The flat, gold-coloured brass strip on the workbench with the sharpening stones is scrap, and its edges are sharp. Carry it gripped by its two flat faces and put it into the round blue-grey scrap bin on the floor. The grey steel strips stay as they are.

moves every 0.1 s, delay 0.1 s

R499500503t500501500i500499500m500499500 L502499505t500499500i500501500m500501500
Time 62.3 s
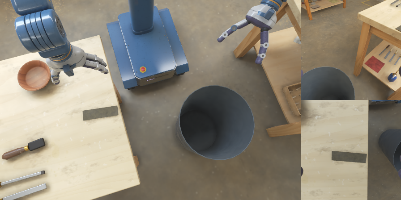C576 R450654308500600500595500530126t500425646i512574647m488574647e427577389 L579669337452549427415497553126t500575645i512426647m488426647e613592450

R497500501500501501500t500512500i500488500m500488500 L501502502503500502500t500488500i500512500m500512500
R496503498500501502500 L495505498506501504500i500512500m500512500
R495508495499501503500t500510499i500490499m500490499 L487509493509502508500t500489500i500511500m500511500
R493512492499501505500t500507499i500490499m500490499 L480514488512502511500t500493499i500511499m500511499
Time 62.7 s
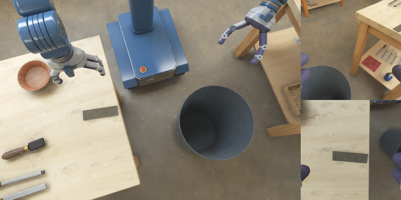C576 R449655306498600499596502529107t500437646i512561647m488561647e428577388 L576671335448551431417489554108t500563646i512438647m488438647e607589442

R492514492498501505500t500506500i500489500m500489500 L475517484514502513500t500494500i500511500m500511500
R491514492497501504500t500506500i500488500m500488500 L472518482514502514500t500494500i500511500m500511500
R492515494496501503500t500506500i500488500m500488500 L470520482514501514500t500494500i500512500m500512500
R493515495495501502500t500507500i500488500m500488500 L469520482513501514500t500493500i500512500m500512500
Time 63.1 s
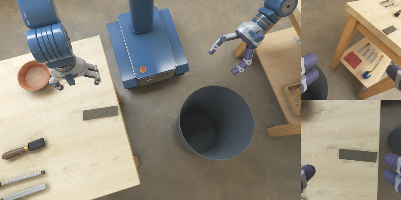C576 R446662302492600496596509528087t500444646i512548647m488548647e429579385 L565679327437553443423462551087t500556646i512451647m488451647e592587419

R494514496493501502500t500508500i500488500m500488500 L468521482513502514500t500492500i500512500m500512500
R495514497493501501500t500509500i500488500m500488500 L468521482513502515500t500491500i500512500m500512500
R496513497493501501500t500509500i500488500m500488500 L468522482513501515500t500491500i500512500m500512500
R496514497493502501500t500509500i500488500m500488500 L467522481513501515500t500491500i500512500m500512500
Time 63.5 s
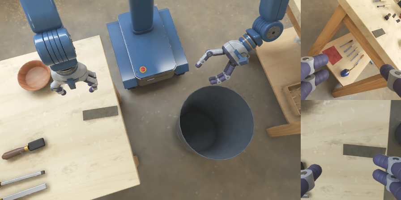C576 R445668299490599487596513526063t500454646i512534647m488534647e426580384 L551688319425548455434439543063t500546646i512466647m488466647e580596400

R497514497493502501500t500509500i500495500m500495500 L466522481513501515500t500491500i500512500m500512500
R497516496494502502500t500511500i500495500m500495500 L465521481513501516500t500489500i500512500m500512500
R497516495494501503500t500512500i500496500m500496500 L463521482513501515500t500488500i500505500m500505500
R497517495494501503500t500512500 L460522481513501515500t500488500i500505500m500505500
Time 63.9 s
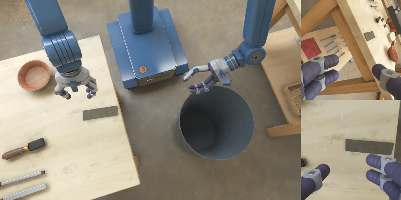C576 R444675296487597478596518523043t500467646i512527647m488527647e426581383 L537697311415539465450419531038t500534646i512479647m488479647e571611386

R497517495494501503500t500506499i500493499m500493499 L457522481513500515500t500487500
R496517494495502503500t500504500i500499500m500499500 L453521482513500515500t500497499i500505499m500505499
R496517494495502502500 L450519483513500514500t500489496i500510497m500510497
R497516494495501501500 L449518485513499513500t500495499i500503499m500503499
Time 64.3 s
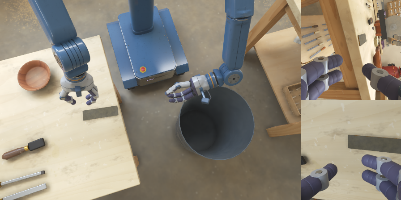C576 R443682293483594471595523519032t500474646i512523646m488523646e428583379 L517706303407526473469406515022t500523645i512484646m488484646e561630378

R497516495494501501500 L450516487512498511500t500489497i500505498m500505498
R497516495494501501500i500501500m500501500 L451514489511498510500t500501502i500495502m500495502
R497514496495501501500 L459510492509497508500
R498510498497501502500 L471506496506497505500
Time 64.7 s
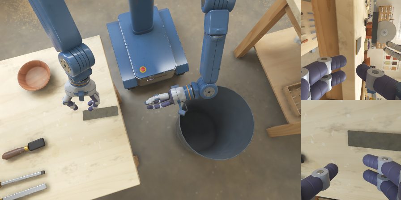C576 R443689289482592465595526516033t500474646i512524647m488524647e429585375 L497713297404517476483401499018t500518645i512483646m488483646e552647375

R498505501 L483502500503498503500
R498501502499500501500 L494499503501499501500
Li500499500m500499500
hold
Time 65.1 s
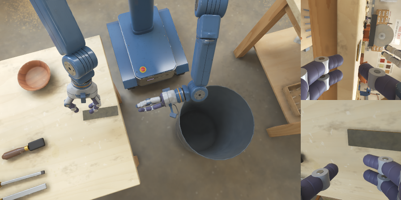C576 R443690288480591463595527516033t500474646i512524647m488524647e430586374 L493714296404515475485401496021t500520646i512482647m488482647e550651376

hold
hold
R498499504
R497498505 L500496506
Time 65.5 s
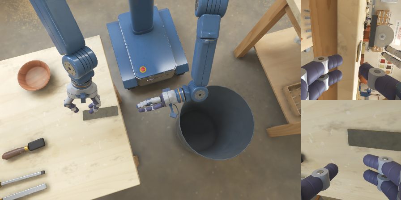C576 R443690288480591463595527516033t500474646i512524647m488524647e430586374 L493714295405516474485401496022t500520646i512481647m488481647e550651376

hold
hold
L498496506
hold
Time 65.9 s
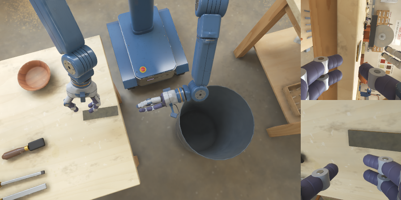C576 R443690289480591463595527516033t500474646i512524647m488524647e429585375 L494714296405516474485401496022t500520646i512481647m488481647e550650376

R496501502
R490504500
R482509497
R474515495
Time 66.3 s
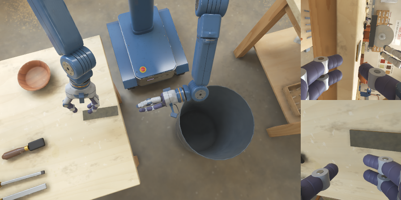C576 R440691288480591463595527516033t500474646i512525647m488525647e426587373 L494714296405516474485401496022t500520646i512481647m488481647e550650375

R469519493
R467520492500501500500
R470521494
R479522497
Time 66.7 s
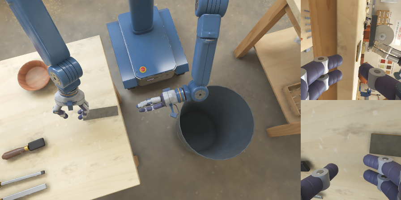C576 R428700283481591463595527516033t500474646i512525647m488525647e416596369 L493714296405516474485401496022t500520646i512481647m488481647e550650375

R488522501
R494519503
R498513504
R501505505
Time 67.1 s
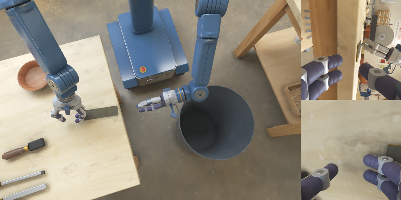C576 R426708282480591463595527515033t500474646i512524646m488525647e415600366 L494714295405516474485401496022t500520646i512481647m488481647e550650376

R504501506
R506500506
R507500506i500503501
R510500506
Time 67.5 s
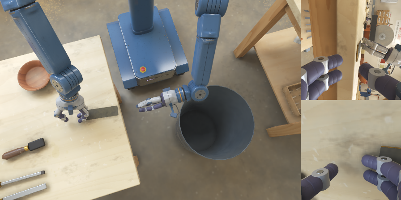C576 R429708283480591463595527515032t500474646i512522646m488525647e418599365 L493714296405516474485401496022t500520646i512481647m488481647e550650376

R514500506i500504501
R518500507
R521500507i500505502
R520500507i500505502
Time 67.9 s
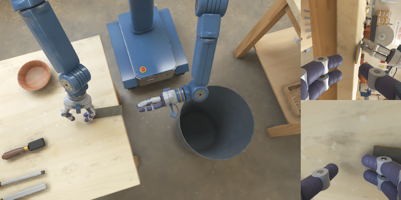C576 R436708284480591463595527515032t500474646i512522646m488525647e427597364 L493714296405516474485401496022t500520646i512481647m488481647e550650376

R518500507i500506502
R515501507
R511501506i500506501
R505501505i500507501
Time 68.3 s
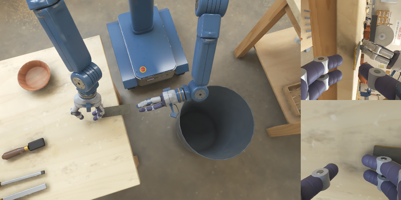C576 R444708285480591463595527515032t500474646i512522646m488525647e435595363 L493714296405516474485401496022t500520646i512481647m488481647e550650376

hold
Ri500508502
Ri500508502
R497500503i500508502 L497497505
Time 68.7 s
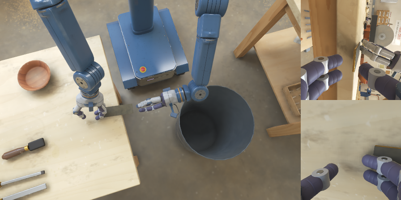C576 R444708285480591463595527515032t500474646i512523646m488525647e435595363 L493714296405516474485401496022t500520646i512481647m488481647e550650376

R494495502i500508502 L490497504
R491490502i500509502 L482496503
R491486502 L477495503
R492483504i500498499 L476495503500501500500t500495500i500506500m500506500
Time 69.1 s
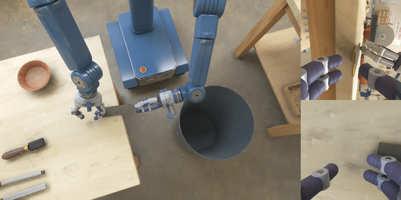C576 R443705285480591463595527516036t500474646i512531648m488525647e433593365 L488714294405516474485401496022t500520646i512481647m488481647e547652376

R494477505i500494499 L479495504
R496473506i500494499 L485495505t500495500i500506500m500506500
R497469506i500496499 L491495507t500495500i500506500m500506500
R497468507 L496496508t500495500i500506500m500506500
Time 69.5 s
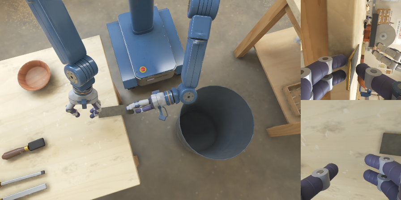C576 R442695286480591463595527515034t500474646i512526647m488525647e430589371 L481714293404516475485401495010t500514646i512487647m488487647e544655376

R496467507 Lt500495500i500506500m500506500
R496467507 Lt500495500i500506500m500506500
R496467506 Lt500499499i500503499m500503499
R496467506 Lt500490495i500508496m500508496
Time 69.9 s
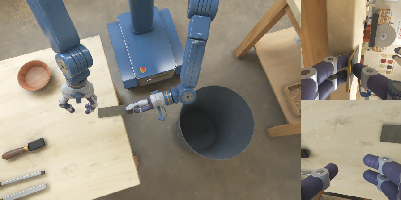C576 R441681287480591463595527515033t500474646i512525647m488525647e427583378 L481714293404516475485401496001t500511646i512492648m488492648e544656376

R496467507 Lt500481490i500515492m500515492
R497467507 L499493509t500476486i500519490m500519490
R497467507 L503487509
R497467506 L507479509500501500500t500477487i500519490m500519490
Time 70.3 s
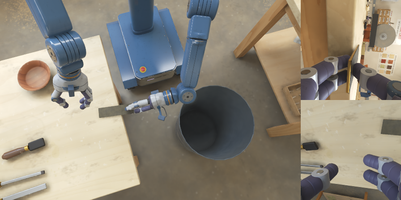C576 R441668289480591463595527516033t500474646i512525647m488525647e426579385 L482713293404516475485401496000t500508645i512493646m488493646e544653376

R497468506 L514473510501501497500
R497468506 L517470511501501495500
R497472506499500500500 L516473511501502495500
R497478506 L511479509501502496500
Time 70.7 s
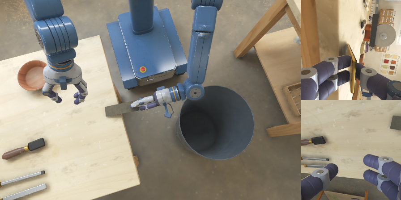C576 R440655290480591463595527515033t500474646i512525647m488525647e426576391 L489703295405522476479402494000t500509645i512494646m488494646e545638376

R497488504 L505488507
L501494505
hold
hold
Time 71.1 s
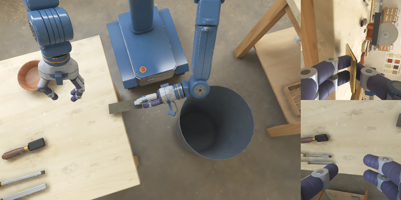C576 R440653291480591463595527516033t500474646i512525647m488525647e426576392 L491701295406524477477403494000t500509645i512494646m488494646e545635377

hold
hold
R498499504 L497496505
hold
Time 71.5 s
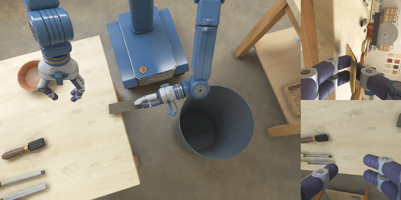C576 R440653291480591463595527515033t500474646i512525647m488525647e426576392 L491701296406524477477403494000t500509645i512494646m488494646e545635377

hold
Lt500476486i500517491m500518491
hold
hold
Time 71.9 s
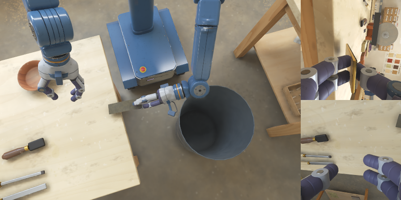C576 R440653291480591463595527515033t500474646i512525647m488525647e426576392 L490701296406524477477403494000t500509645i512494646m488494646e545635377

L505495506
L516491506
R499499503 L531488506500498499500
L543488506500497498500
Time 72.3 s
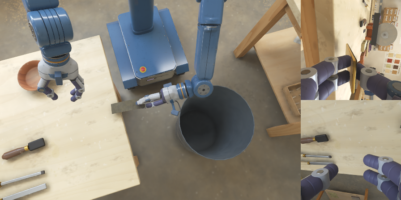C576 R439653291480591463595527515033t500474646i512525647m488525647e426576392 L497699296406525476476403493000t500509645i512494646m488494646e548631377

L549494506500495496500
L551504505501494493500
L549515504502493490500
L545525504503493487500
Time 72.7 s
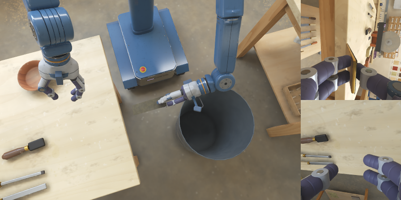C576 R440653291480591463595527515033t500474646i512525647m488525647e426576392 L518701297411534469468406490000t500509645i512494646m488494646e559625379

L542532504504494486500
L539536503504494485500
L536538503504494485500
L534539504504495484500
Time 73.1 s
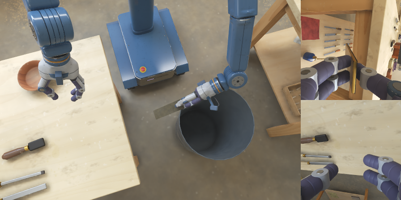C576 R440653291480591463595527515033t500474646i512525647m488525647e426576392 L536716297423553464450415481000t500509645i512494646m488494646e566627379

L534539504504495484500
L533538504503495485500
L535540504503495485500
L535540505503495485500
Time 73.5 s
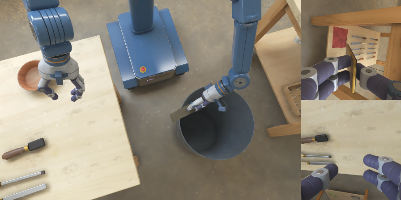C576 R440653291480591463595527515033t500474646i512525647m488525647e426576392 L551734297439570463435429473000t500509645i512494646m488494646e571634379

L534539505502495486500
L534540506502495486500
L533539507501495487500
L533540509501494487500
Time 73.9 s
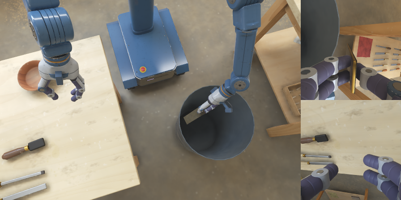C576 R440653291480591463595527515033t500474646i512525647m488525647e426576392 L566751298457582462425444466000t500509645i512494646m488494646e575643378

L531542511500494488500
L528542512500494488500
L527543514500494488500
L524542515500494488500
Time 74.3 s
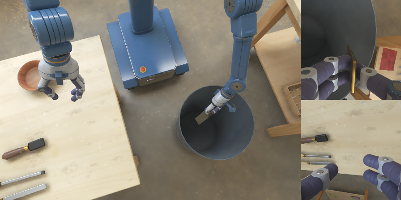C576 R440653291480591463595527515033t500474646i512525647m488525647e426576392 L579770301475588460419458458000t500509645i512494646m488494646e577657379

L522543517500495487500
L519540517499495487500
L514532516498495489500
L509522514497496492500
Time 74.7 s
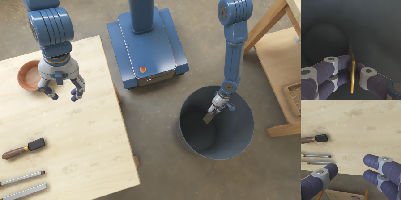C576 R440653291480591463595527515033t500474646i512525647m488525647e426576392 L589789304493591460417473452000t500509645i512494646m488494646e576673383

L504510511497498494500
Lt500476485i500516492
L497494509
hold
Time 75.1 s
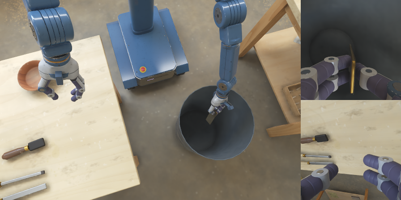C576 R440653291480591463595527515033t500474646i512525647m488525647e426576392 L591793305499591458416477451000t500509645i512494646m488494646e575677384

hold
R498501503 L497495509
R498506503e514513479 L497500509e499524507
R498513503e515520479 L497507509e499531507
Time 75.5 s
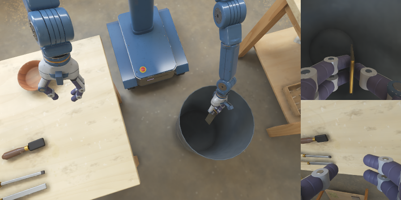C576 R440654291480591463595527515033t500474646i512525647m488525647e425577392 L591794305499591458416477451000t500509645i512494646m488494646e575679384

R498519502e515526479 L498513508e499538508
R499524502e514528479 L498518508e498547511
R499526503e514529478 L498520509e497551513
R498521503e514527480 L498516509e498543510
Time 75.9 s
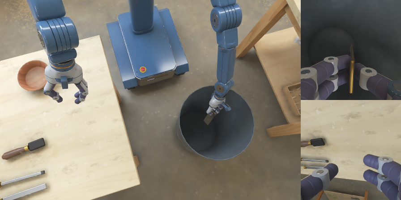C576 R440664291480591463595527515033t500474646i512525647m488525647e426585392 L591804305499591458416476451000t500509645i512494646m488494646e575690386

R498519503e514527480 L498512509e499537507
R498519503e514527480 L497513509e498537507
R498521503e514528480 L497514509e498539508
R498521502e514527480 L497514509e498539508
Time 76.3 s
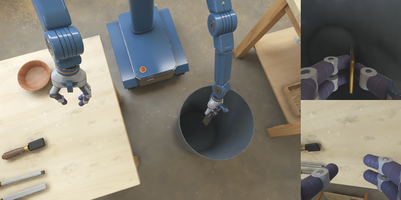C576 R440672291480591463595527515033t500474646i512525647m488525647e426594391 L591813305499591458416476451000t500509645i512494646m488494646e575699386

R498519502e514527481 L497513509e499536507
R498520503e514527481 L498514509e498537508
R499519503e514527481 L498512508e499535507
R499520503e514527481 L498514509e498537508
